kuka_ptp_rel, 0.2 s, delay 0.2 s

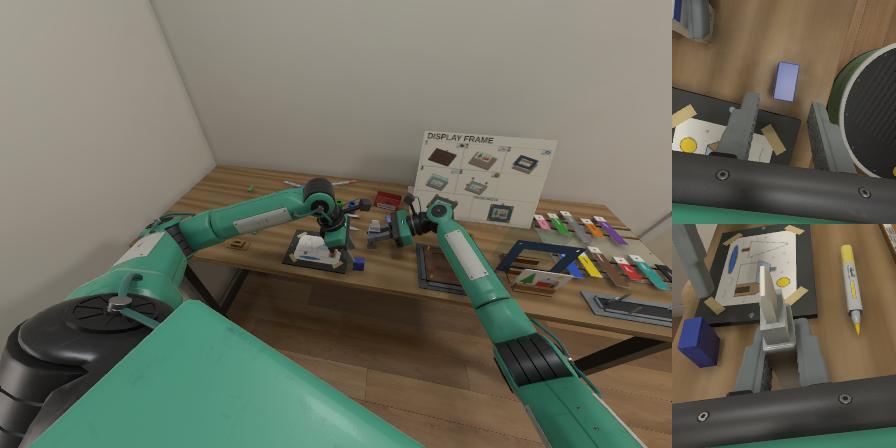R joints 52 -2 -46 56 96 -79 104, 617 176 56, -35 83 -43, 92 39 -1, 18. L joints 45 52 -49 121 -107 83 -11, 511 197 75, 15 -35 -92, -92 -38 -1, 40. Torso joints 593. Base. Head 28 44. Camera 128 41 588, 63 34 -70, 47 -88 0

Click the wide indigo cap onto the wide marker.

R: PTP_REL {A1 -0.01, A2 0.00, A3 -0.02, A4 0.06, A5 -0.03, A6 0.03, A7 0.05}
R: GRIP(0.0)
L: PTP_REL {A1 -0.76, A2 -1.85, A3 -1.36, A4 -1.37, A5 -2.32, A6 -0.96, A7 0.06}
